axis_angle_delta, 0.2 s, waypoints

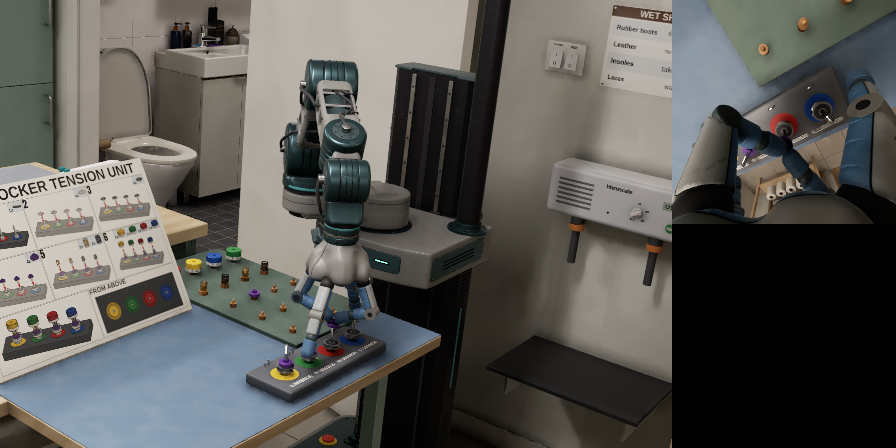R 537 234 63, 0 0 -100, -25 97 0, 2, tips 0 -10 127, 107 0 151, 0 11 127, -107 0 151. Base. Camera 1753 1059 722, -78 -54 -31, -59 80 9

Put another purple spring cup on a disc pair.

position: 0.0 0.0 -0.9; gripper: 0.0; thumb: 0.0 0.1 -0.1; index: 0.2 0.0 -0.1; middle: 0.0 -0.1 -0.1; ring: -0.2 0.0 -0.1
base: 0.0 0.0 0.0
